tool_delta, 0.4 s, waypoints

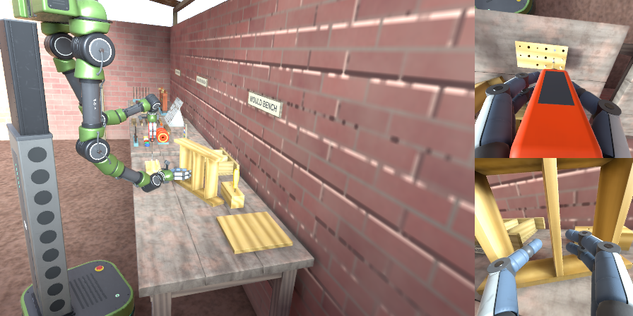R -230 612 1538, 82 0 57, 57 0 -82, 36, tips 0 -27 145, 12 26 146, -12 26 147. L -508 514 1886, 0 100 0, -33 0 94, 35, tips 0 26 144, 12 -26 146, -12 -26 146. Base. Camera 745, 3 31 95, 100 -8 0

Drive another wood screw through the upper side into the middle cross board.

R500500500500500500501t500500500i500500500m500500500 L500500490500500500485t500468486i500527491m500527491
